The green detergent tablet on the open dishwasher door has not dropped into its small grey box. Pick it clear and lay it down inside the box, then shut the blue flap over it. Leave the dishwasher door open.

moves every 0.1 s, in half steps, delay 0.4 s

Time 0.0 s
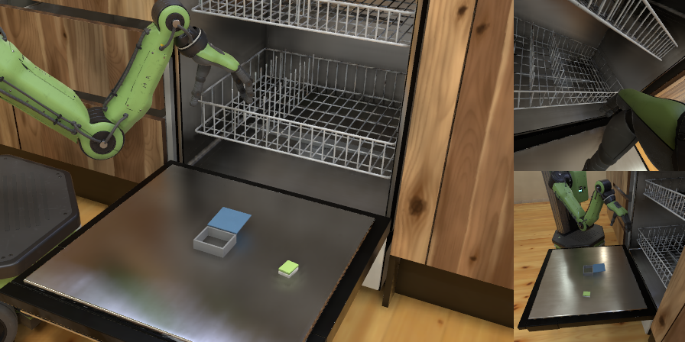C531 R484649578500600499594500533096t515488623i521606624m504606625r487607622e423659553

hold
Rm500498500
Ri498500500m500481499r500489501
Ri496500500m500456485r500458494
Ri495500500m502445462r502437467
Rm502458456r503449447
Ri498500500m502482468r502477457
Rr501496479
Rm500499494r500499493
Rm500500496r500500495
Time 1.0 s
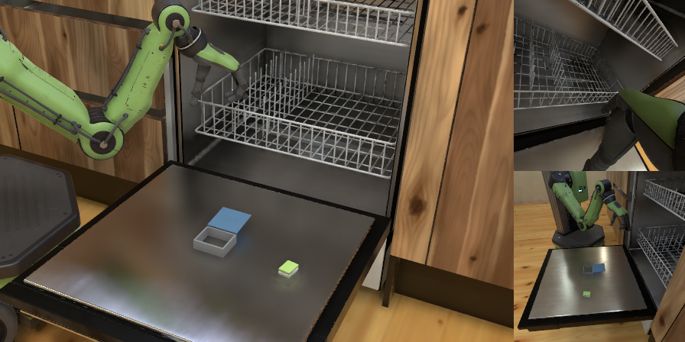C531 R484649578500600499594500533074t515488623i516605624m505548591r489543591e423659553

R500494500
R500480500e500482500
R500464500e500464500
R500450500e503454501
R500450500e505454501
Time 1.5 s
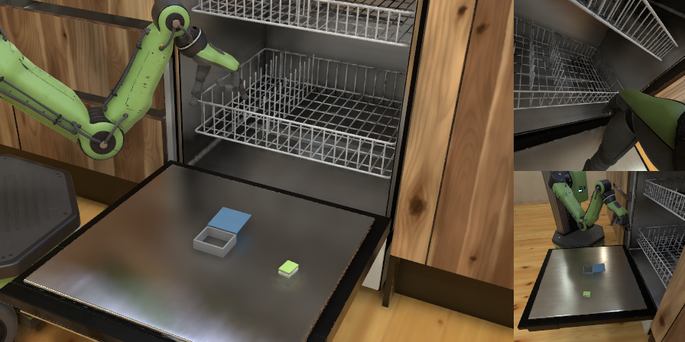C531 R484649578500600499594500533072t515488623i516605624m506544575r490540567e423659553

R500456500e503458501
R500462500e500460500
R500472500e494466497
R500486500e492482498
hold
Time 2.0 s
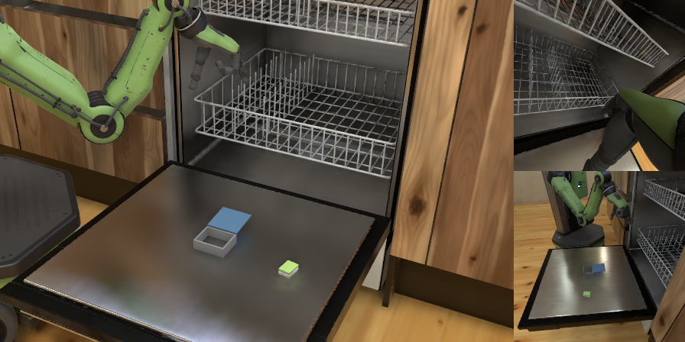C531 R484637578500600499594500533072t515488623i516605624m506544575r490540567e424648553

hold
hold
hold
R506510487500506500500t500505501i500496501
R515524470501514497500t500512501i500489501
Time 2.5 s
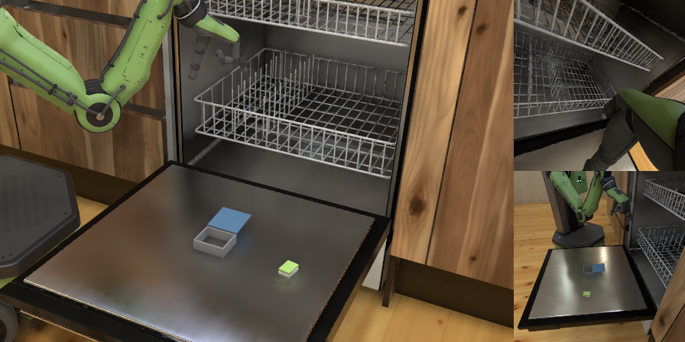C531 R484633578500600499594500533072t515488623i516605624m506544575r490540567e423643553

R525540451501522495500t500512501i500489501
R533550437503528494500t500513500i500486500
R538558425503534494500t500512500i500487500
R540560422502534492500t500513500i500487500
R539562420504534491500t500513500i500487500
R538562418505534493500t500504500i500496500r500500499
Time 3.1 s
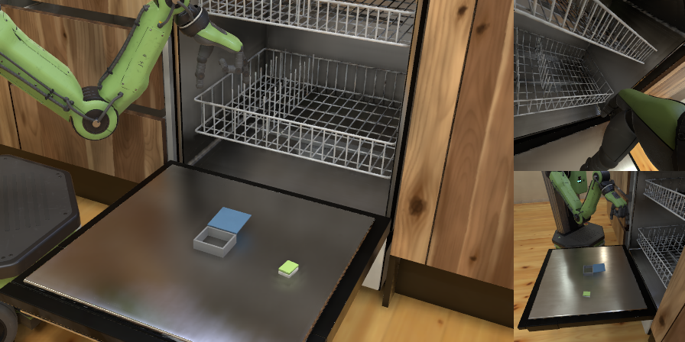C531 R488640571503600500598497521055t515500624i516594625m506544575r490540567e420648544

R537562416505532493500t500512499i500488499m500500498r500500498
R536560417507530492500t500502500i500497500m500499500r501500500
R535560416507530492500t500502500r500500501
R535558416507530492500t500504500i500495500m500500501r500500501
R534558414508530491500t500501500i499501500
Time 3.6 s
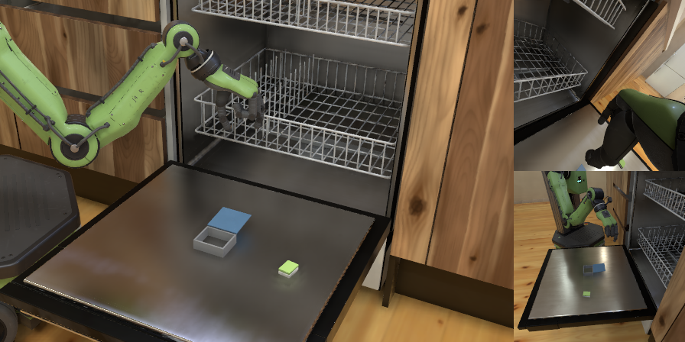C531 R499656550509600502599491489031t515515624i516577625m506544575r490540566e415652525

R534558414508528491500
R533558412511528491500t500498500
R530558411511528491500
R528556412511526491500
R527552415511526491500
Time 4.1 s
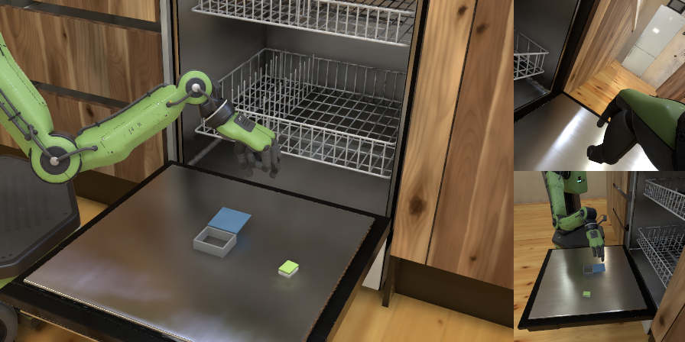C531 R509672528517598505591486462021t515521624i515571625m506543574r490540566e411651510

R522542430509522492500
R514528448508516493500
R506514471
hold
hold
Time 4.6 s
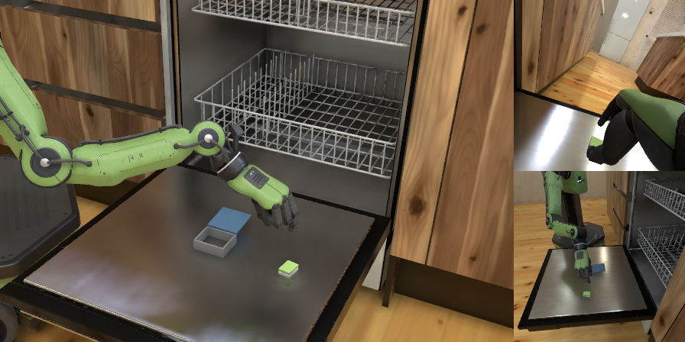C531 R517688506526596510578485439024t515520624i515574625m506544574r490540566e412648504

hold
R505516497501502506500
R510534497503504512500
R512544500502504515500
R507546500503502514500
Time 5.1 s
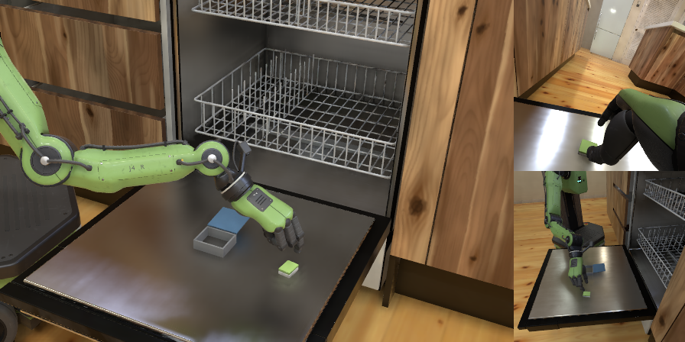C531 R519690501529595511575485435024t515520624i515574625m506544574r490540566e412647503

R504540500503502510500
R502528499
R500514500
hold
hold
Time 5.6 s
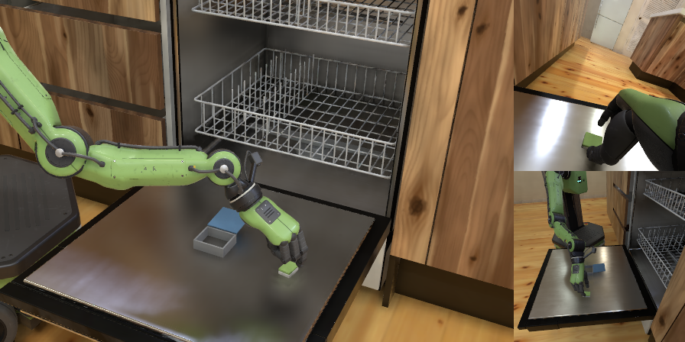C531 R521700501519597513574494433024t515520624i515574625m506544574r490540566e420644509

hold
Rt500504500i500496500
Rt500508500i500492500
Rt500505500i500496500m500500499r500500499
Rt500502500i500498500m501500500r500500499
Rt500503500i500495500m500500501r500501500
Ri500496500m500500501r500500501
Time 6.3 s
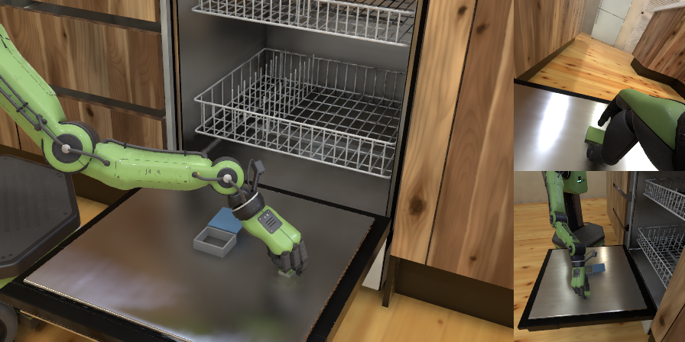C531 R521703501518597514574496433022t515521624i515572625m506543574r490540566e420644510

Rt500504500i500495500
Rt500501499i500498499
Rt500505498i501494498m500500498r500500498
Rt501510497i502490497m500500497r500500497
Rt501511498m500500497
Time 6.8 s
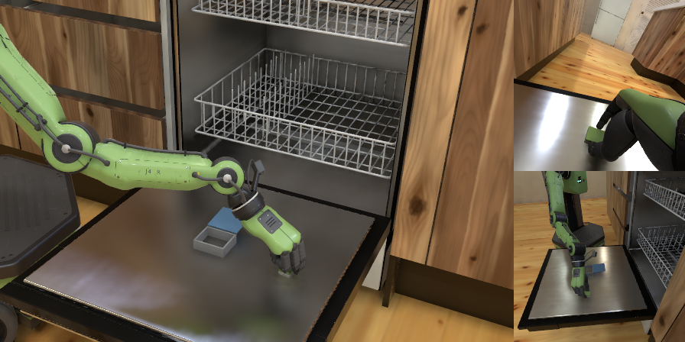C531 R521703501518597514574496433013t515527624i515566626m506543575r490540566e420644510

Rm500500497r500500497
Ri501491498m500500497r500500497
Rm500500497
Ri501490497m500500497r500500497
R500500500498498501500
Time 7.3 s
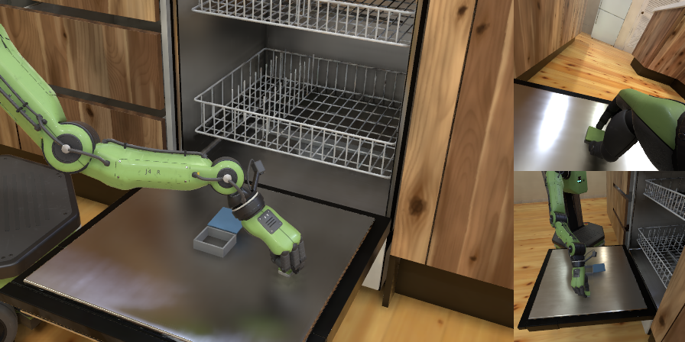C531 R521703501518597514574496433011t515528624i516565625m506543572r490540564e420644510

R501500502497496502500t501507498i501492498m500500497r500501497
R501498502494492506500m500500497r500501497
R502498503490486510500t500506498i500493498m500500497
R504498502485480513500i500494499m500501498r500501498
R504500502482476513500t500506499m500501498
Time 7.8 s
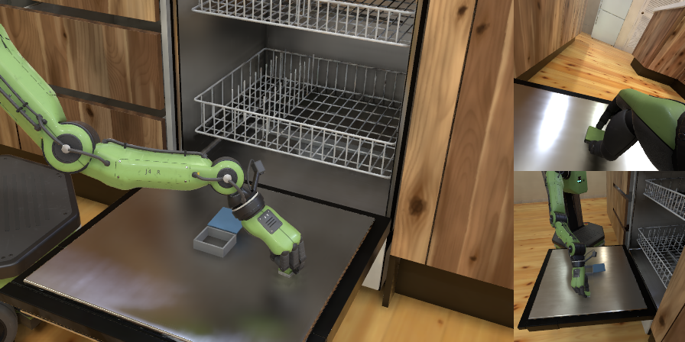C531 R521703501517598513575495434011t516528624i516565625m507544567r490540559e421644510

R501500502482474513500r500501500
R502500503481472511500
R502500503483472510500
R500500504483474510500
R500500504482472508500t500505499m500500501
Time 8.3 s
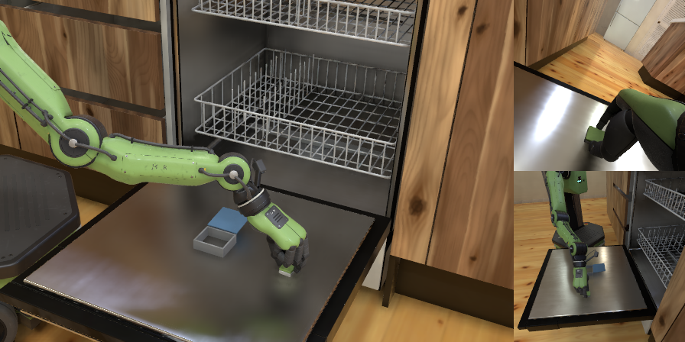C531 R521703501506600503585496447012t516528624i515565625m507545563r490542556e424641512

R500500504482472505500
R499502503482472505500
R499502503482474505500
R500498504484476504500
R500480504488484500500
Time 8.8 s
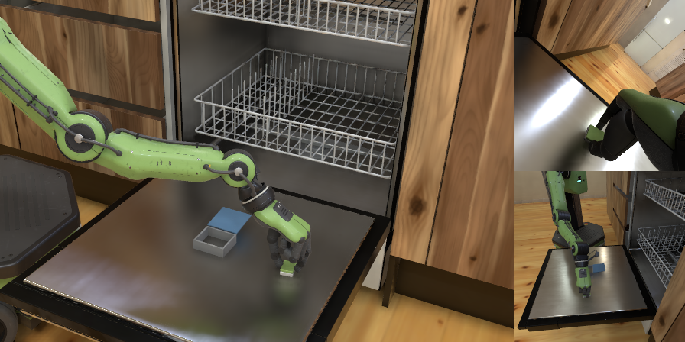C531 R521703501499599485597497474012t516528624i515565625m507545564r490542557e426640514

R494460506492492498500
R478446510492494498500
R460442523491492496500
R438454536492486493500
R419470544493482492500
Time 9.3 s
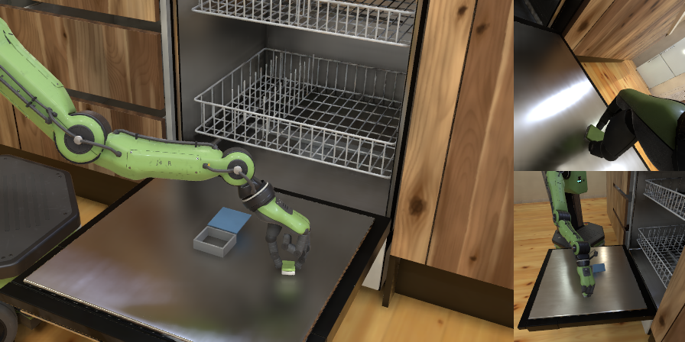C531 R521700502501596473600497492012t515528624i515565625m507544564r490542557e423642513

R409488550496480493500
R407498551499480494500
R409506550500480496500
R416510546501482497500
R436516537504488500500
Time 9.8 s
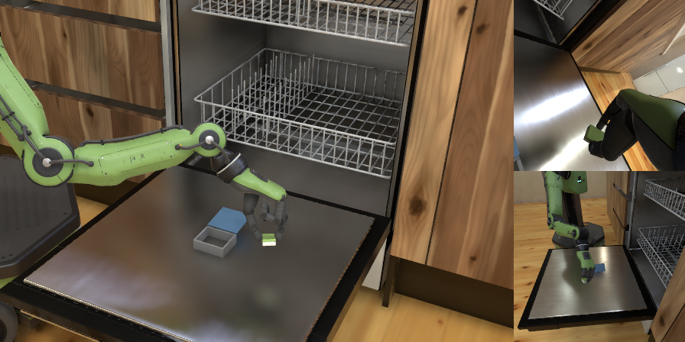C531 R506688510510594467599491504012t515528624i515565625m507545564r490542557e404653504

R458520527505494501500
R478516515
R492506507501498502500
hold
hold
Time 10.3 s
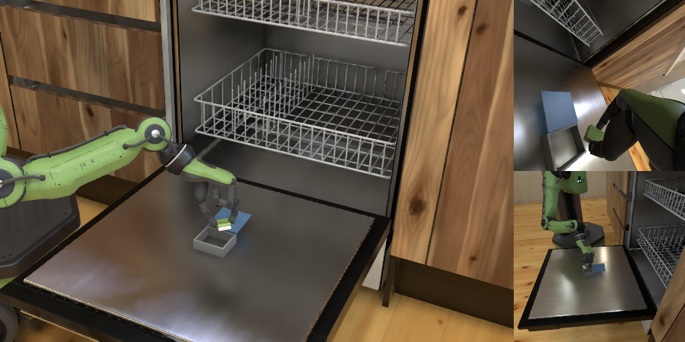C531 R486690520518593469597487519012t515528624i515565625m507545564r490542557e387658499

R501508502502504503500
R501516502504508507500
R504518502508512509500
R504518502508514509500
R503518501506514510500
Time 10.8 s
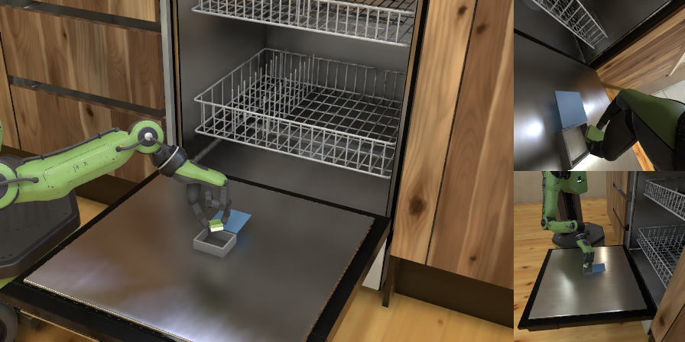C531 R484692522517594470597488520012t515528624i515565625m507545564r490542557e386658500

R502518499505512509500
R502520499503508505500
R500526500502504503500
R500524500501500502500
R500518500t500504499i501495499
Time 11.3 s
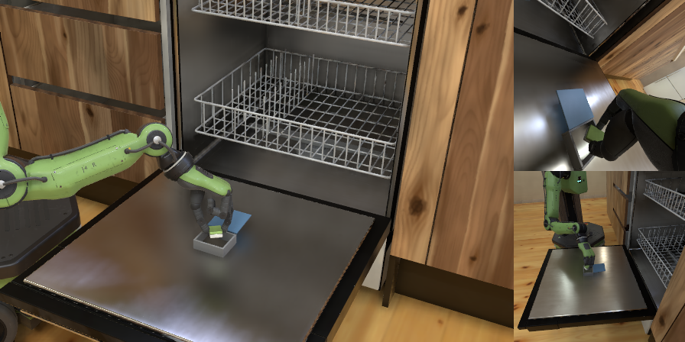C531 R484697522506596474600496508012t515528624i515565625m507545564r490542557e390659504

R500510500500500500500t500501500i500498500
R500504500t500499500i500501500
Rt500498500i500502500
Rt500498500i500502500
hold
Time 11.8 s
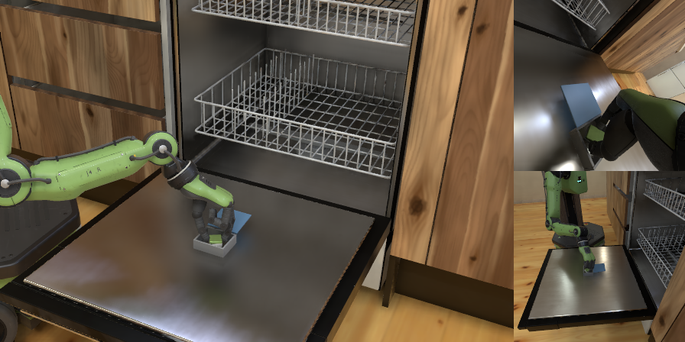C531 R484703522503597476600498506012t515528624i515565625m507545564r490542557e390660506

hold
R501478502t500495500i500503500
R501456509497498499500t500490500i500507500m500499504r500499504
R505454536494486501500t500493500m500499507r500499505
R509468564493474504500t500497500m500499507r500499505
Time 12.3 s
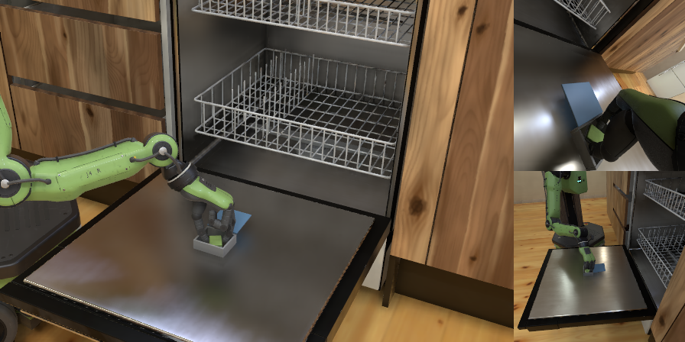C531 R484703522503597476600498506015t515526624i515568626m507545564r490542557e390660506

R510482577493468504500m500500506r500499505
R508496578495466503500r500499504
R507508577496468505500r500499503
R509518571499474503500m500500501r500500502
R504534544501484502500r500500501
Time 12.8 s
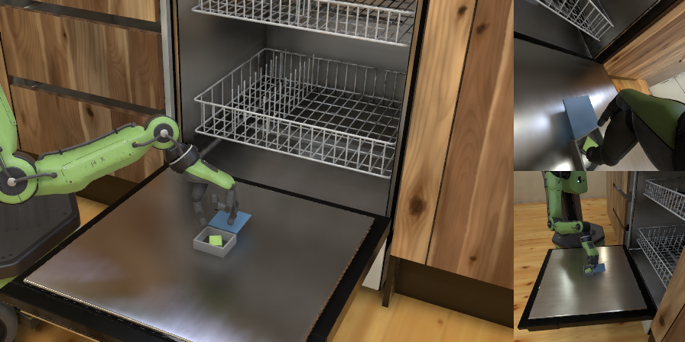C531 R486694532505596473598500518026t515518624i515574626m507543571r490541562e393661513

R497548515
R492540493
R488520484499502498500
R492506486
hold
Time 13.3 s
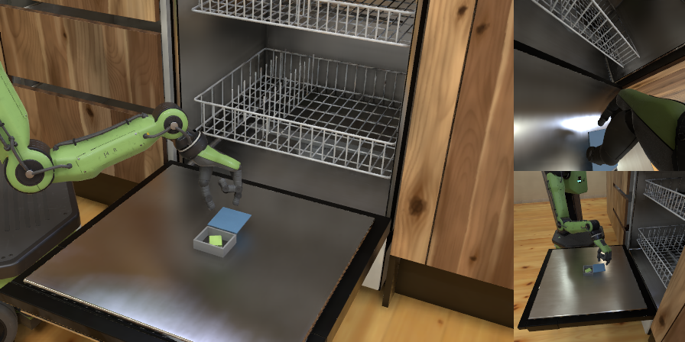C531 R487699547509596472592503540025t515519624i515575626m507543574r490540566e394663524

R499500498
hold
R499498498
R498488497
R498476492499502498500
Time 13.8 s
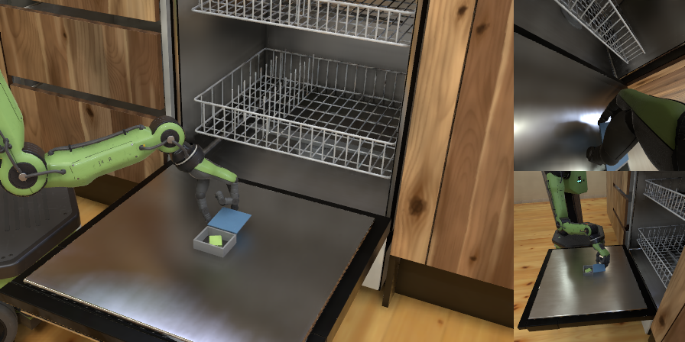C531 R486703544509595471592503539025t515519624i515575626m507543574r490540566e392663522

R495464487497504499500
R490456483497504499500
R485448474496506500500
R481448463495508499500i500499499
R478454453492510498500
R472468447492510498500
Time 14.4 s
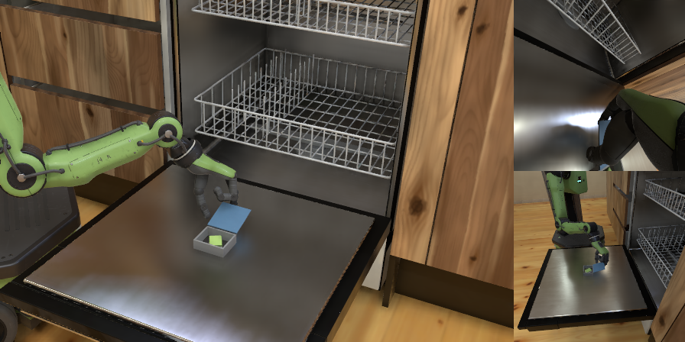C531 R485697542509595470593503537026t515519624i515575626m507543574r490540566e392663519

R470488443492508498500
R471506441492508498500
R473524444494506497500
R478536453
R484540468
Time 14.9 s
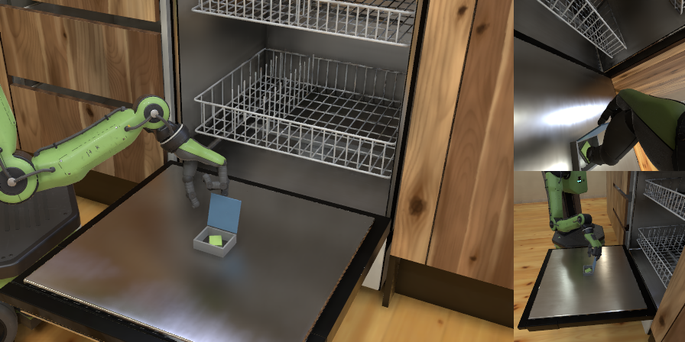C531 R479686531509593464595503530025t515519624i515574625m507543574r490540566e388661507

R491536480
R496526489
R500518496501500502500
R499510498
hold
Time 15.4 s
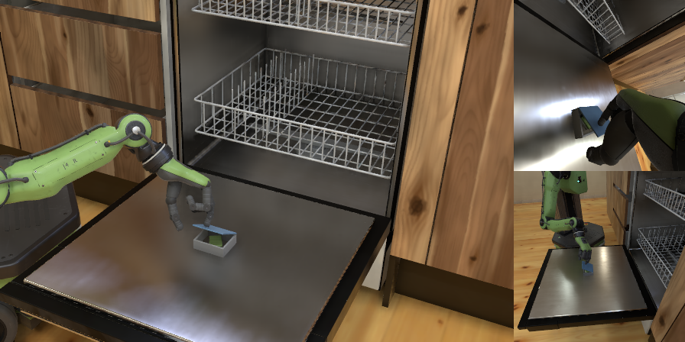C531 R473694519509591460596502527025t515519624i515574625m507543574r490540566e380658497

R500500500
hold
R500496500500500500500
R500482500
R497464502499502498500t500495500i500505500
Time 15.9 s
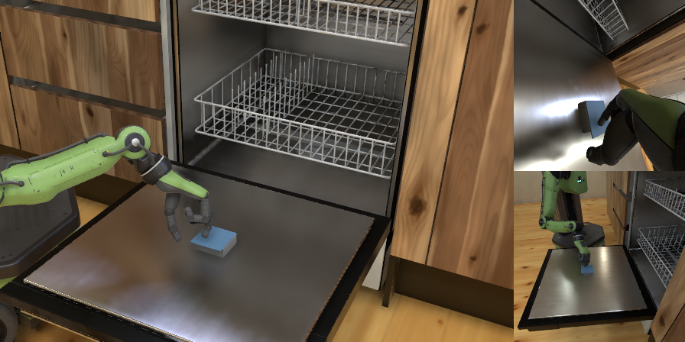C531 R472697518508591460596502526025t515519624i515574625m507543574r490540566e380658497

R487442501500504496500t500487500i500514500
R474428503502506492500t500479500i500521500
R457426506506506490500t500481500i500519500
R444432507507506489500i500511500
R448448507507504492500
R462464506
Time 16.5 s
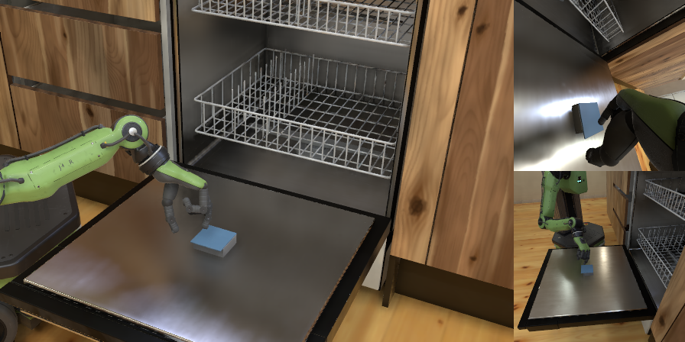C531 R470688518510591460597500524038t515511624i515584625m507543574r490540566e380656493

R479482503502500499500
R494494501500500500500
R500500500
hold
hold
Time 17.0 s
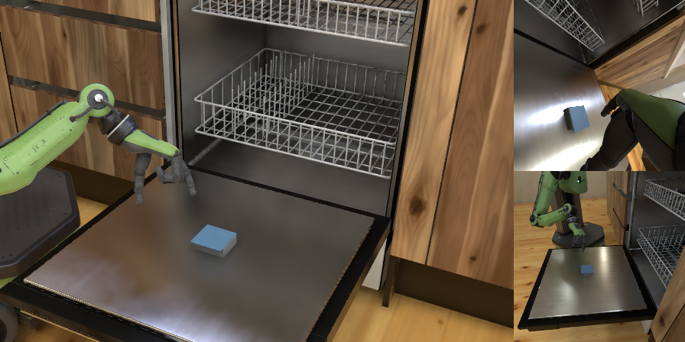C531 R459673520516592464597491521061t515495624i515599625m507543574r490540566e375651483

hold
hold
hold
hold
hold
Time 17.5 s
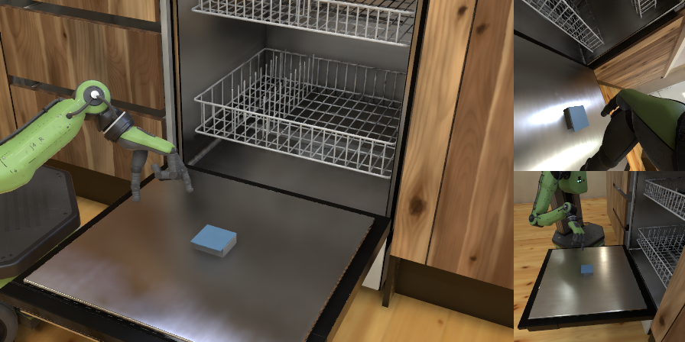C531 R459673520516592464597491521061t515495624i515599625m507543574r490540566e375651484

hold
hold
hold
hold
hold
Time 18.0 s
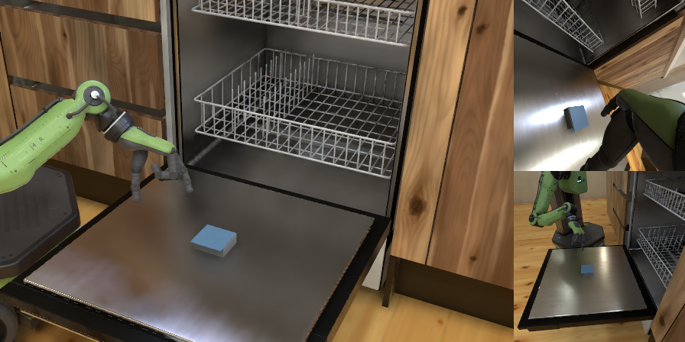C531 R459673520516592464597491521061t515495624i515599625m507543574r490540566e375651484

done
